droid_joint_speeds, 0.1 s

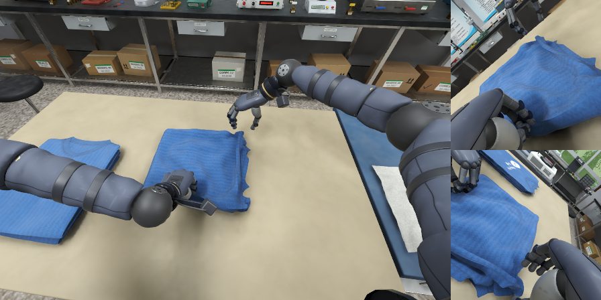R joints 82 34 -88 66 116 -60 -55, 636 -136 83, 1 3 -100, 23 97 4, 48, tips 15 16 125, 21 78 126, 4 78 126, -13 79 122, -28 80 109. L joints 91 31 -122 132 23 -75 108, 423 62 21, 11 -2 -99, -97 23 -11, 0, tips 13 -51 119, 25 -55 125, 4 -59 126, -13 -53 122, -28 -55 110. Torso joints 637. Base. Head -7 49. Camera 127 -9 546, 66 -8 -75, -12 -99 0

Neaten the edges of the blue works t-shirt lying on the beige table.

[0.01, 0.01, 0.00, 0.02, -0.01, 0.01, 0.01, 0.50, 0.000, 0.000, 0.000, 0.000, 0.000, 0.000, 0.000, 0.000, 0.000, 0.000, 0.000, 0.000, 0.000, 0.000, 0.000, 0.07, 0.03, 0.05, 0.06, 0.09, -0.02, -0.04, 1.00, 0.000, 0.000, 0.000, 0.000, 0.000, 0.000, 0.000, 0.000, 0.000, 0.000, 0.000, 0.000, 0.000, 0.000, 0.000, 0.000, 0.000, 0.000, 0.00, 0.00, 0.00]
